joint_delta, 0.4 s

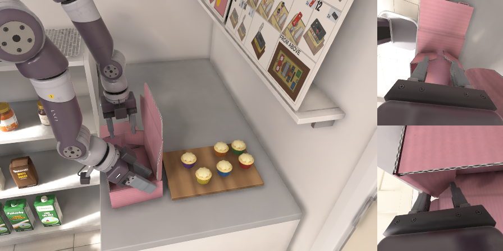R joints -24 36 40 101 28 -41 -12, 497 -67 59, 70 -2 -72, -8 99 -11, 49. L joints -8 45 5 109 0 20 -76, 446 133 74, 2 0 -100, 100 9 2, 54. Torso joints 809. Base. Camera 453 -611 683, 20 75 -63, 97 -23 4

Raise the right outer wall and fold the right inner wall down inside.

R461550462485658484337492 L501510502494503497495501 B500500500
